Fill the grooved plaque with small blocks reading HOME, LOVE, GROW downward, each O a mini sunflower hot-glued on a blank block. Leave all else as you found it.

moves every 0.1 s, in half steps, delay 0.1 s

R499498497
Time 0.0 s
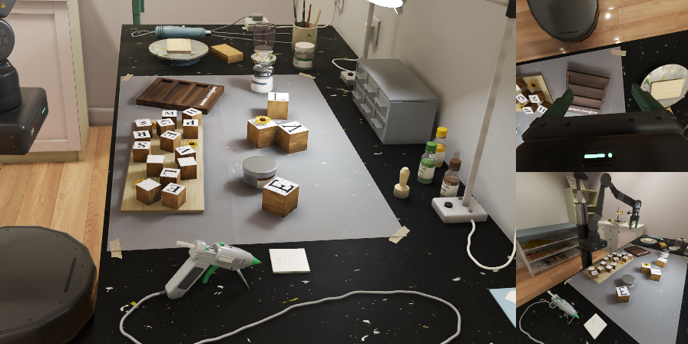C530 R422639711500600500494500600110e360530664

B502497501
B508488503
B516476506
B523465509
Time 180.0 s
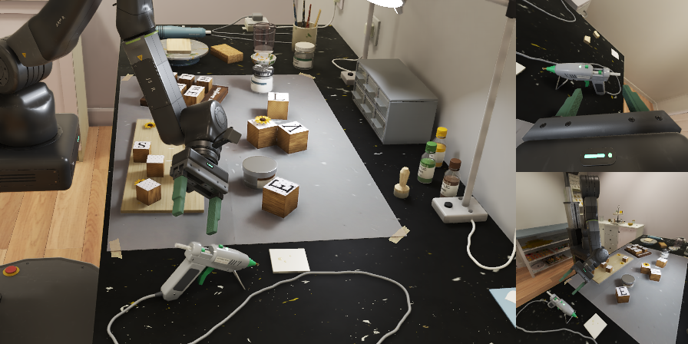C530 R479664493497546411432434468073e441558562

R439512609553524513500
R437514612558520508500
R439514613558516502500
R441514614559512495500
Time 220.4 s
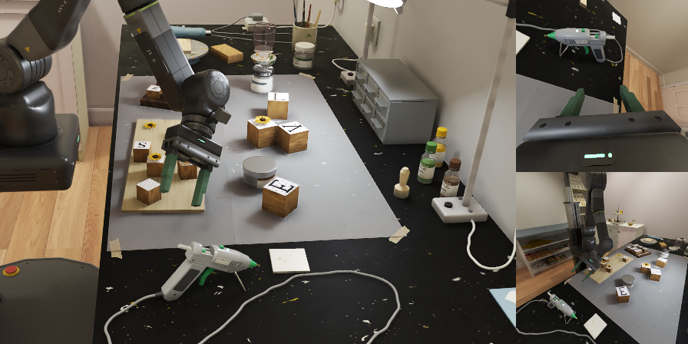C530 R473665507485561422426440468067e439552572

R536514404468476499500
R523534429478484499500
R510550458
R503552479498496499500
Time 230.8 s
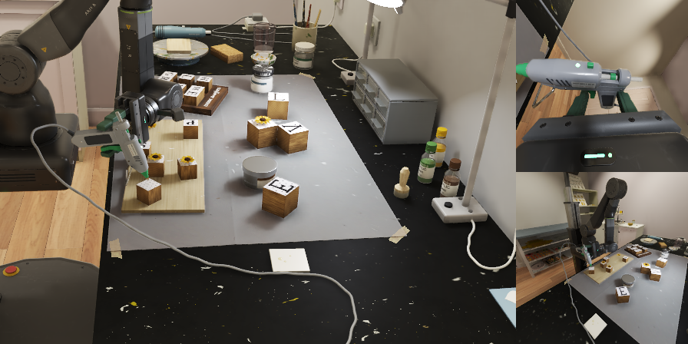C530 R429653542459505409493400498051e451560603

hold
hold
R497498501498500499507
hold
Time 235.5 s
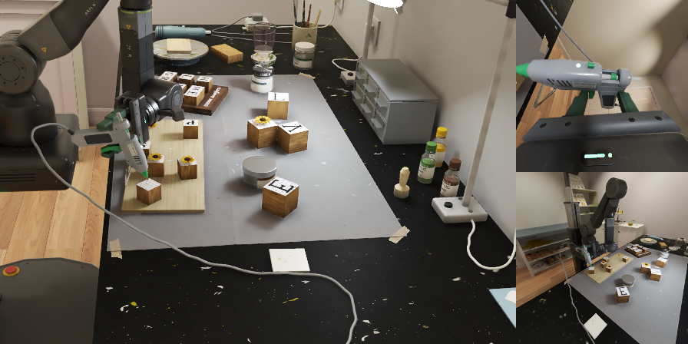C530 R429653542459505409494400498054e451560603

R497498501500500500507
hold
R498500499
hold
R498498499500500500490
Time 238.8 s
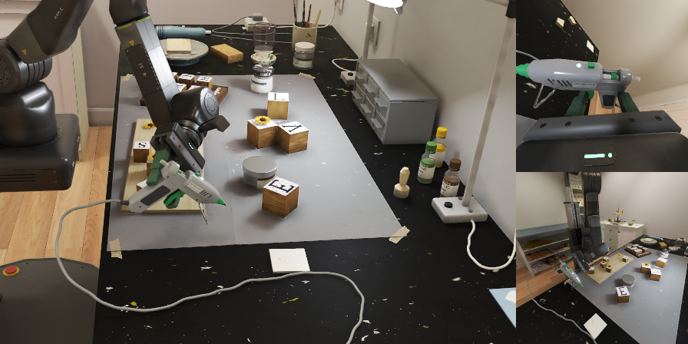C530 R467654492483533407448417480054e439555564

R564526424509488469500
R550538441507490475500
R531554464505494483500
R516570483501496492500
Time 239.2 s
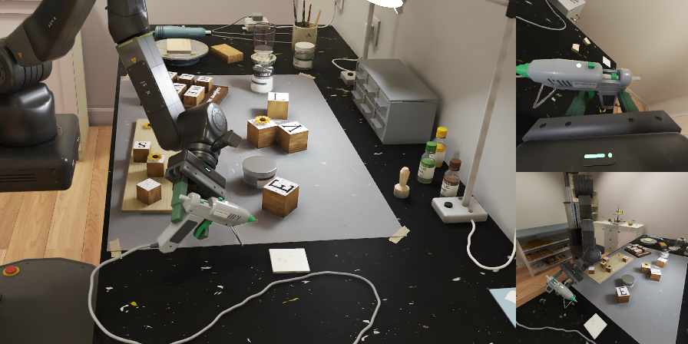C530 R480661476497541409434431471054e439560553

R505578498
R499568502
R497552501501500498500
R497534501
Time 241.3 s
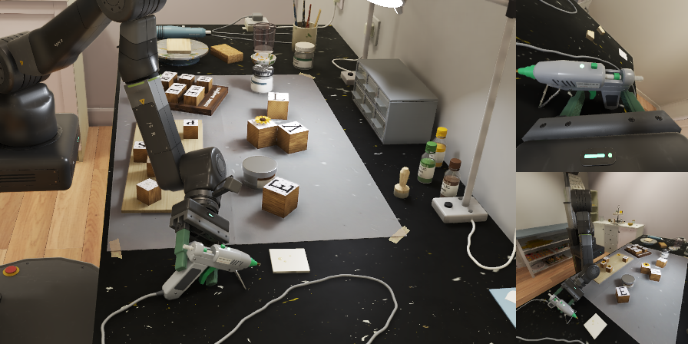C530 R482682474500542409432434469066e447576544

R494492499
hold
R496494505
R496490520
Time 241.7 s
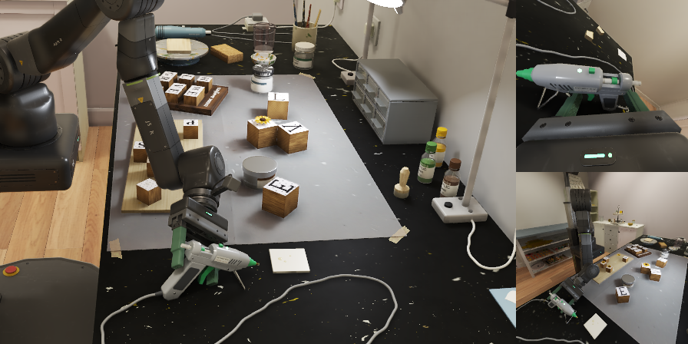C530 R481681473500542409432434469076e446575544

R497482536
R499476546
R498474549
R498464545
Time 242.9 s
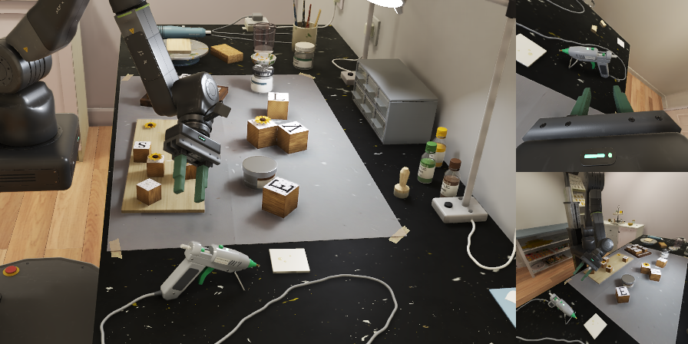C530 R475663512500556417430441460042e437550572

R464508611527502499500
R464508611527500499500
R466506612527500499500
R468506613529500500500
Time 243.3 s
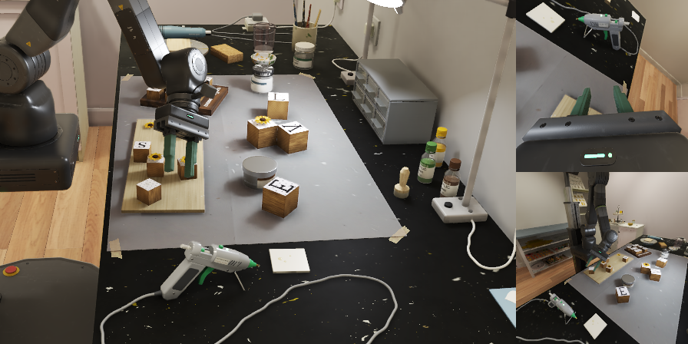C530 R468664535501571430429451449042e430542585

R467508614529498500500
R467508614529498500500
R466506612530498500500
R468506613530498500500
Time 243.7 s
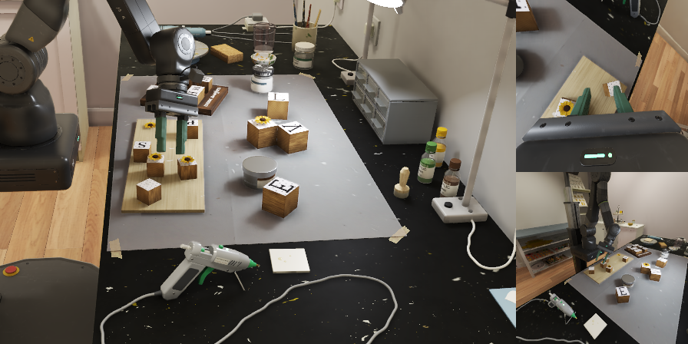C530 R461666560502584446429463440042e421536598

R467506614530498500500
R467506614530498502500
R467506614530498502500
R467504614531498503500
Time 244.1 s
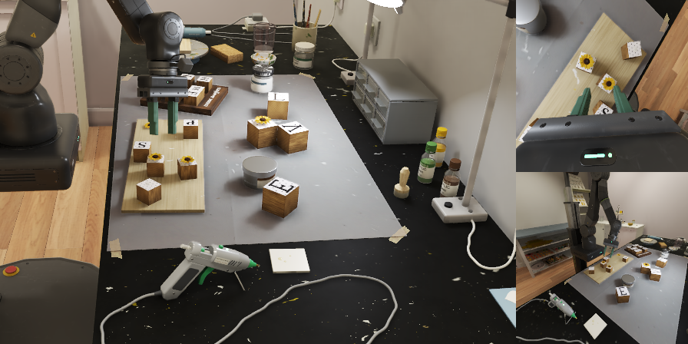C530 R454667585503594465431476432042e410532606

R467504614531498503500
R467504614530496502500
R467504614529496504500
R469508609529498504500
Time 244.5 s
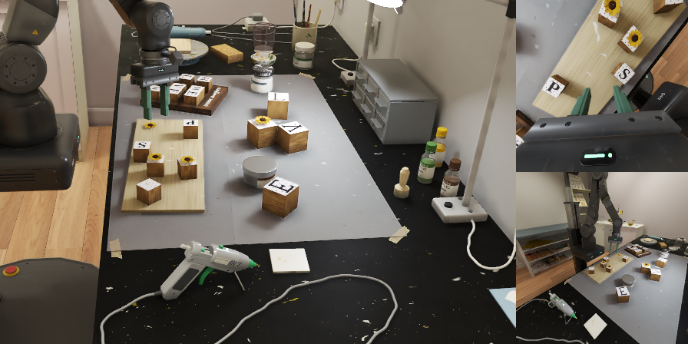C530 R447668609502599486433491426042e402530611

R473516600524498504500
R477528582514498502500
R482536566
R485534548
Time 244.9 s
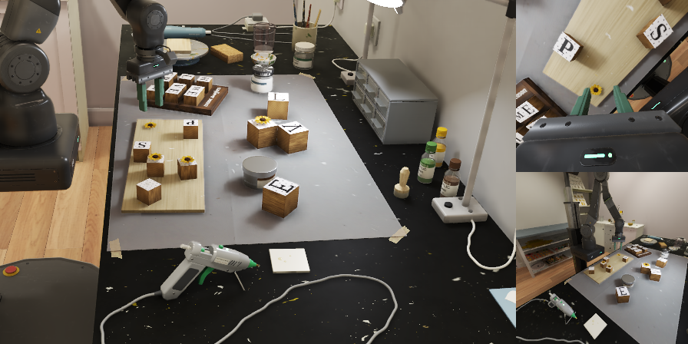C530 R441672629501600499434500425042e400531618

R489528535
R494516519
R499508508
R499502502
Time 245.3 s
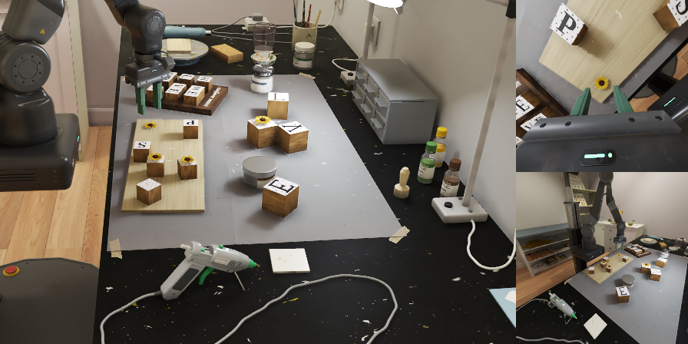C530 R439678636500600499434500425042e404534626

hold
hold
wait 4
R501502498
hold
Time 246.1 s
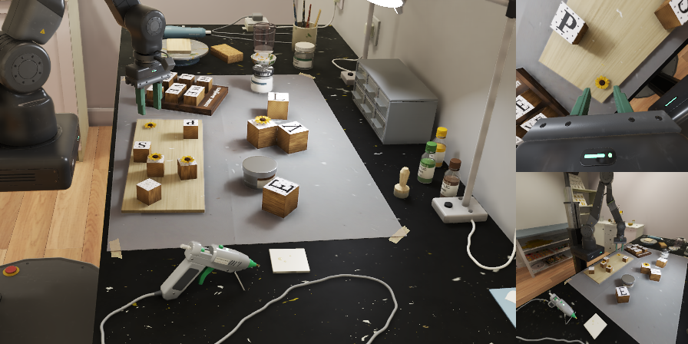C530 R439678636500600500434500425042e404534626

R499500497
hold
hold
R501516498
R501534498
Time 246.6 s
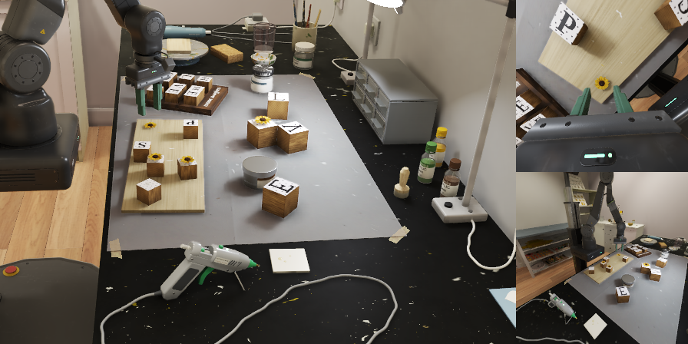C530 R439678636501600500434500425042e404534626

R501542498
R498542499
R498532499
R498520499
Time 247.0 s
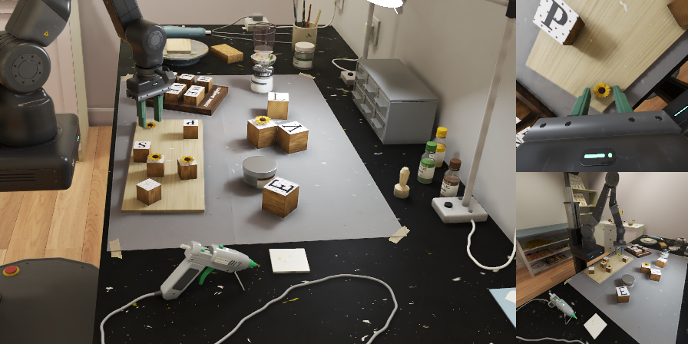C530 R439688636500600499434500425042e412539633

hold
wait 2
R501500498500500500490
hold
hold
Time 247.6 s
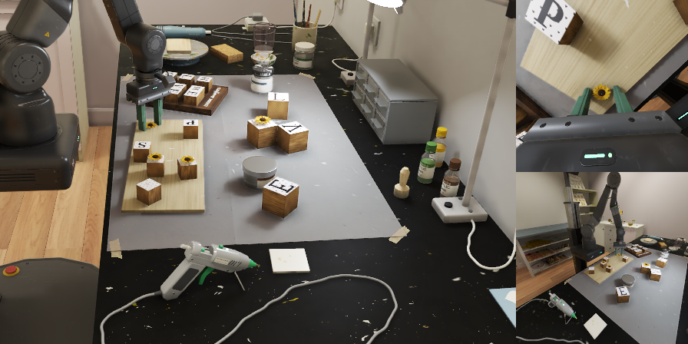C530 R439689636500600500434500425042e414541635

hold
R498500499500500500495
hold
hold
R498496499
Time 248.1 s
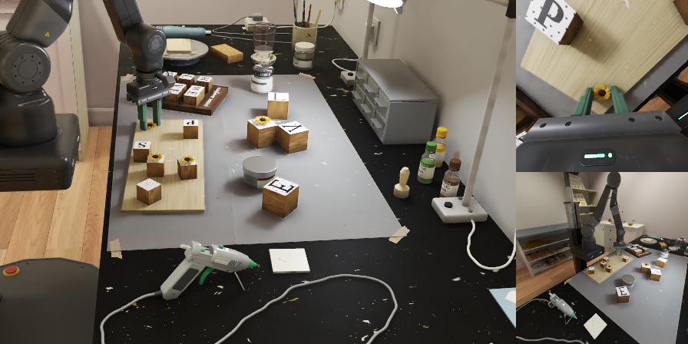C530 R439689636500600500434500425035e414541635

R498494499
R501492498
R501490498
R500478500
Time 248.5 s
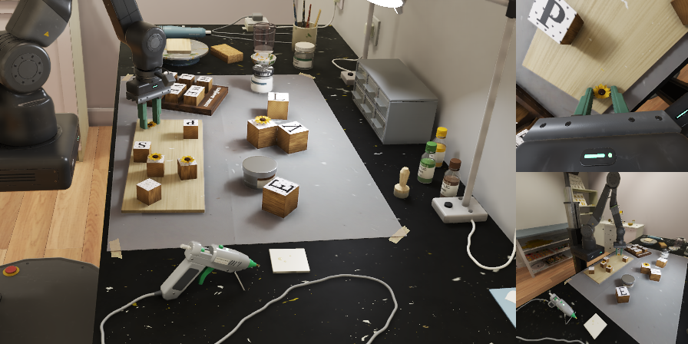C530 R439688635500600500434500425032e413540634

R498464499
R499472497
hold
hold
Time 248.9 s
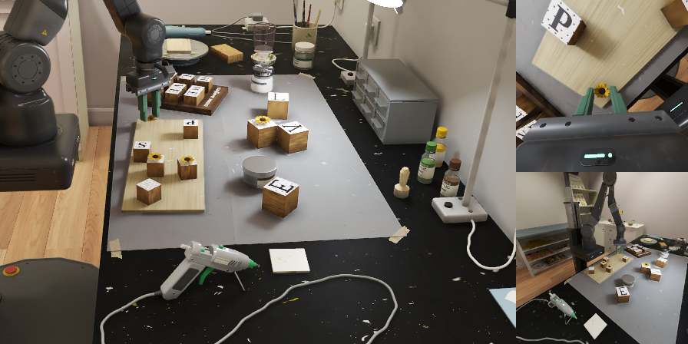C530 R439682635500600500434500425030e408537630

hold
hold
R500488489500504500500
R502474475500508500500
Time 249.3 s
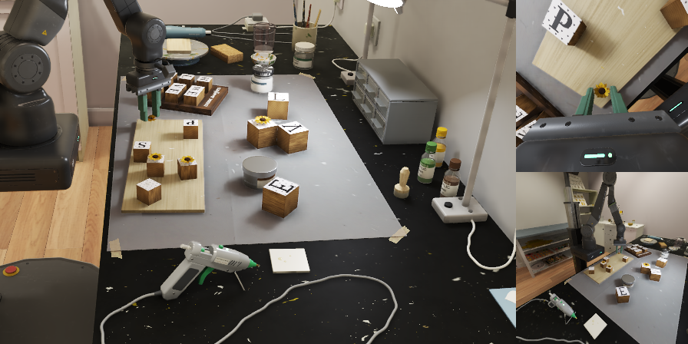C530 R439682635500600500434500425030e408537630

R505452443500518500500
R511436411500530500500
R514444388500538500500
R516466376500544500500
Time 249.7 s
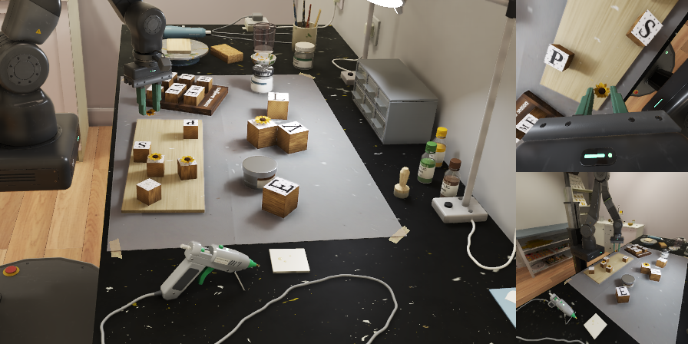C530 R441671621500600500422500437030e402531617

R517484372500544500500
R517496372498544499500
R517500372498544499500
R518502370497546501500
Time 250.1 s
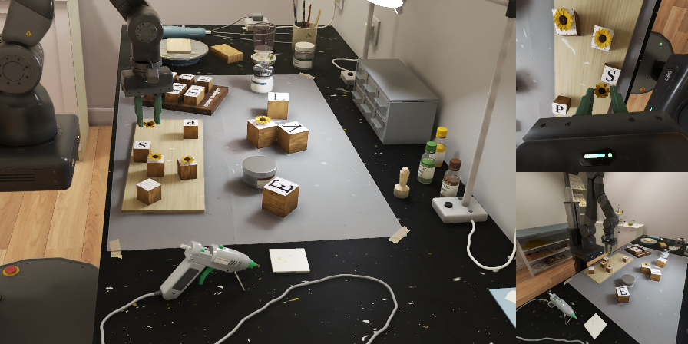C530 R445668594500600501406500466030e400529603

R518502370497546501500
R517500372498544499500
R517500374498544499500
R517502378497542501500
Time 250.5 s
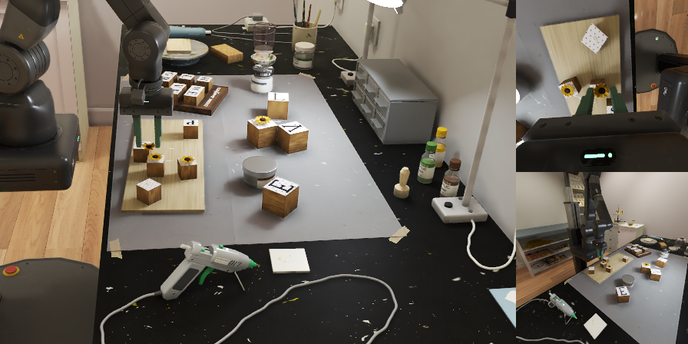C530 R449668566500600501400500499030e406530591

R512512403497532501500
R508520432498522499500
R505522465498512499500
R501518487
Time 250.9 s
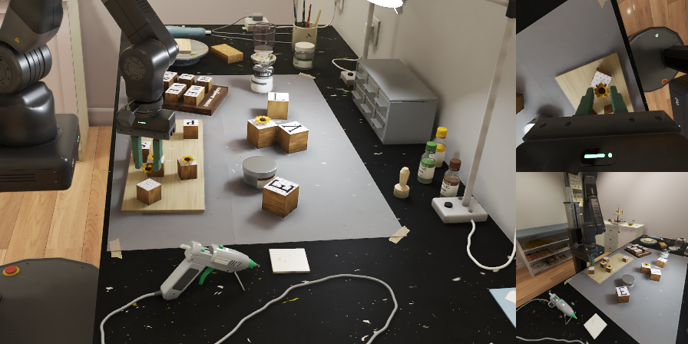C530 R451671547500600501402500521030e412534580

R500510500
R499502502500502500500
hold
hold
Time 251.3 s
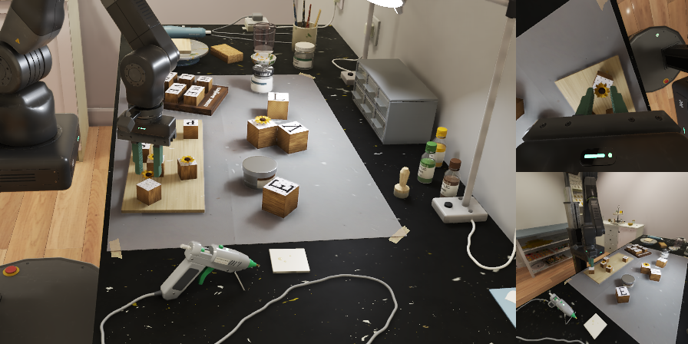C530 R451673547500600500403500522030e415535578

hold
hold
hold
R498500504
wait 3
R498508504
R498518505
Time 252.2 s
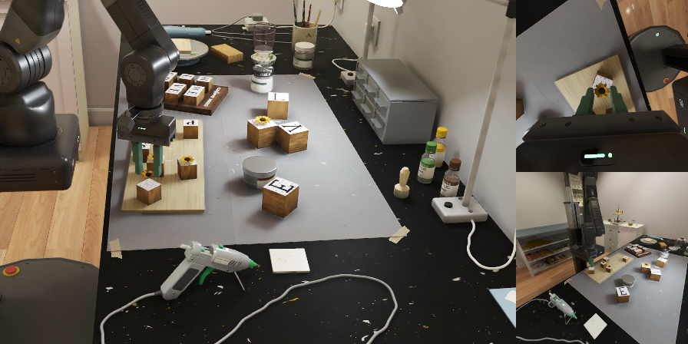C530 R451673547500600500403500522030e415535579

R498522504
R499520502
R497516501
R497510501500500500512
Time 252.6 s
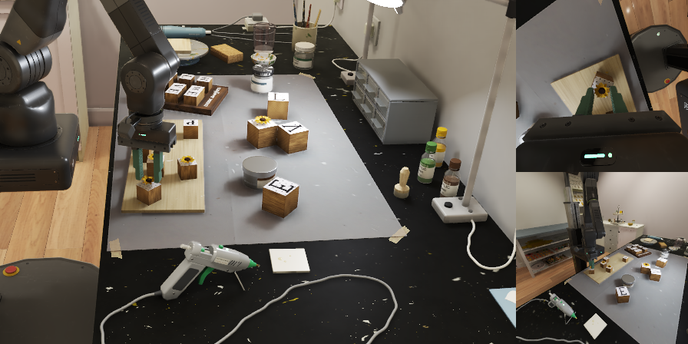C530 R451678547500600500403500522030e419537577

R499508502
hold
hold
R498498499
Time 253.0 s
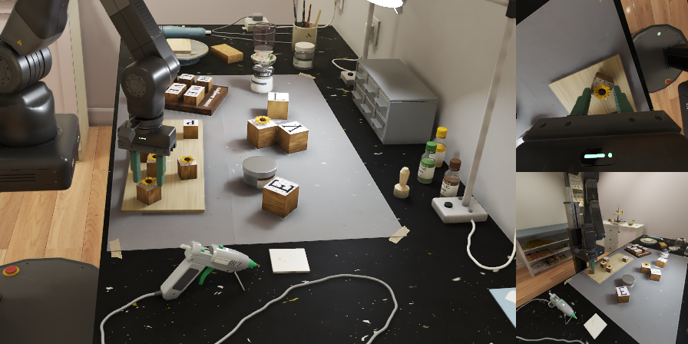C530 R451679548500600501403500522042e421538577

hold
hold
hold
R499480502
R500456500
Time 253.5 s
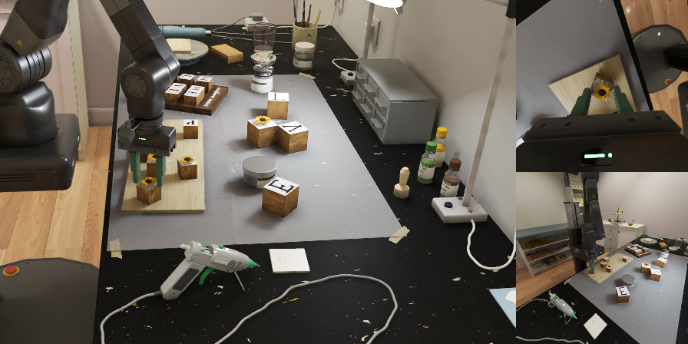C530 R451679547500600501403500522042e420538577

R503432493498508499500
R510420483497522501484
R527422455498550504500
R543438427498578504500
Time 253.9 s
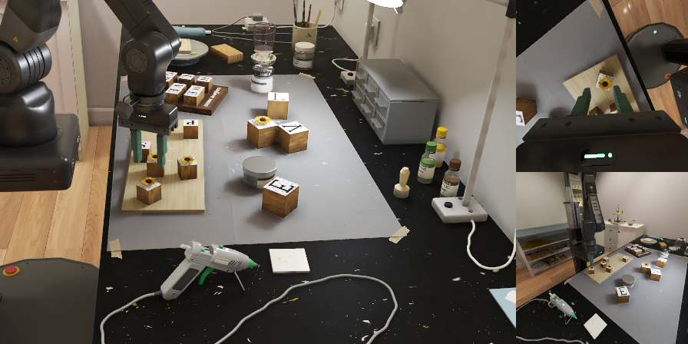C530 R453664544499600499406500534042e410533580

R556464409496598505500
R559486401493608506500
R562498399491612505500
R561500398489612504500
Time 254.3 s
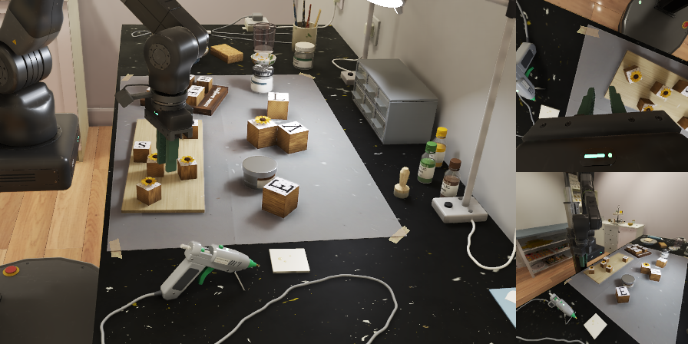C530 R465657524495600498455499589026e415536573

R561500398488612503500
R562500399486612502500
R562500399485612500500
R559500401486610498500
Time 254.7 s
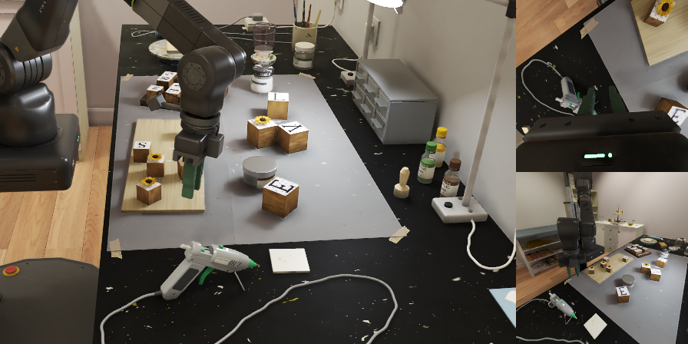C530 R479657501489599496537508593026e428548560

R555510406486602498500
R549522419487590499500
R532524447490562498500
R517516472493532497500
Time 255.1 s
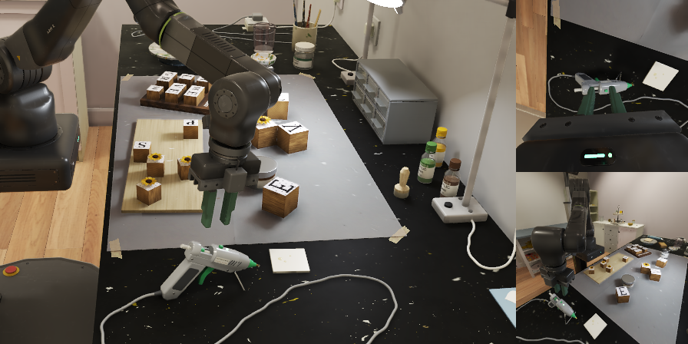C530 R490661482486599496588514545026e439564548

R506504492497512497500
hold
hold
hold
hold
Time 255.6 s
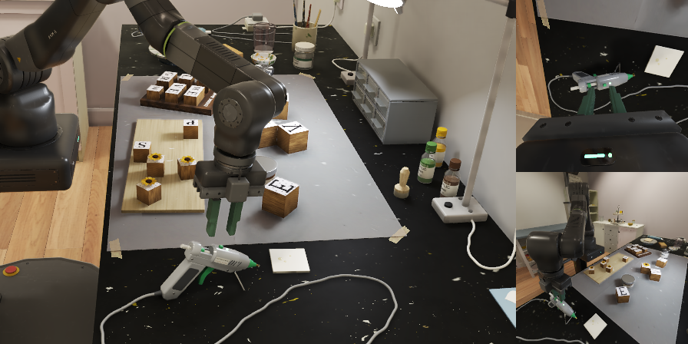C530 R492662480487599495592514536026e441568545

R496510500500502500500
R494522499500504500500
R491528500
R493526501
R496518500
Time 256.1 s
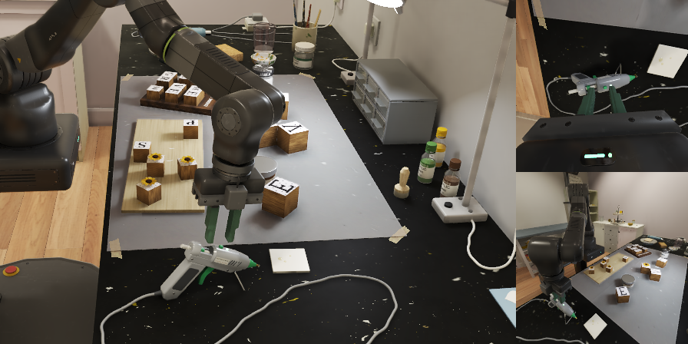C530 R491667479487599496593514535026e442569544

R497510501
R497504501
hold
hold
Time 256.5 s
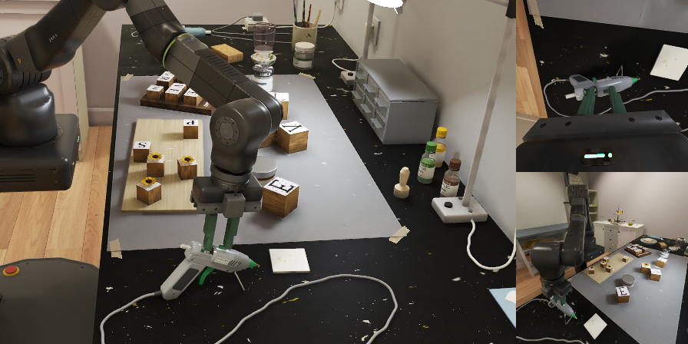C530 R491670479487599496593514535026e442571544

R497498501498500499486
hold
R499498502500500500500
hold
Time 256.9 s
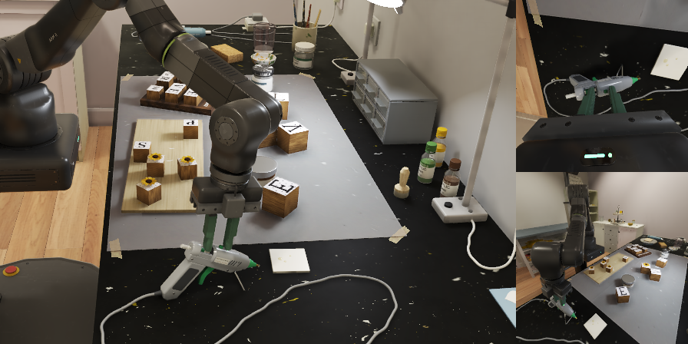C530 R491670479487599495593514535021e442570544

hold
hold
R497498503500500500508
hold
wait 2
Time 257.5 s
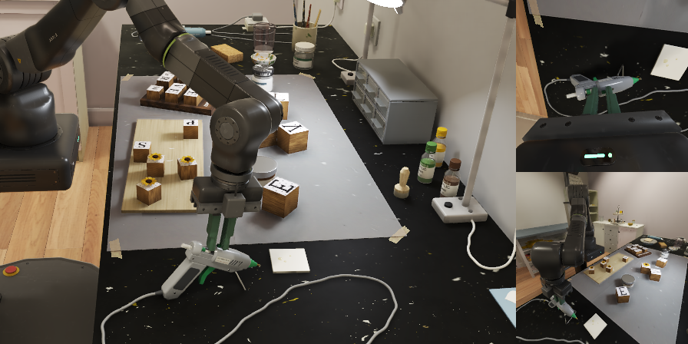C530 R491670479487599495593514535014e442570544

hold
hold
R499492502
R501484503
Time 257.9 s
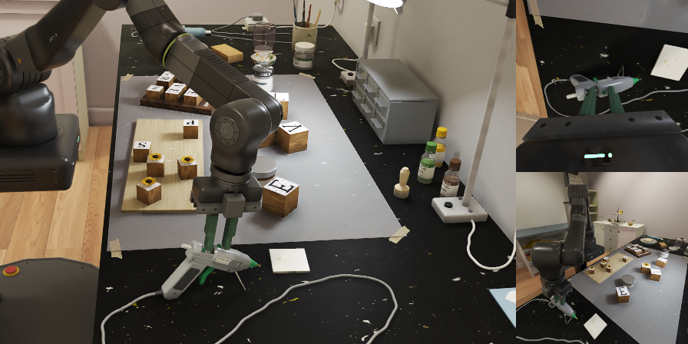C530 R491670479487599495593514535022e442570544

R503470503500500500504
R504458502
R504458502
R501474503
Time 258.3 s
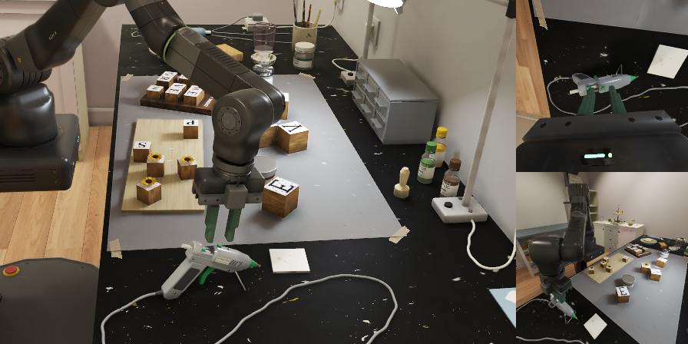C530 R492664480487599495593514535026e442569545

R499488502
hold
hold
hold
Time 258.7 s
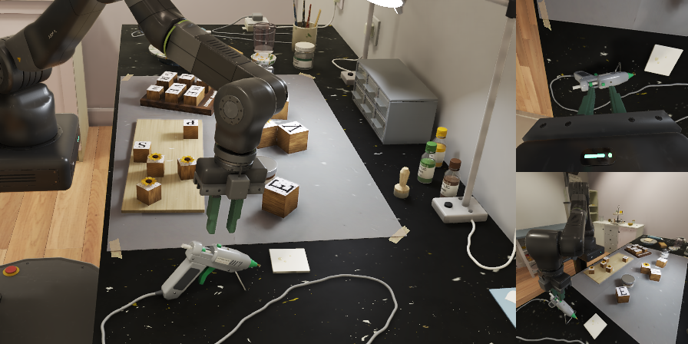C530 R492661480487599495593514535026e441568545

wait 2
R495490511
R493484525501500498520
R486486557500502496500
R477494586
R471496610502502496500
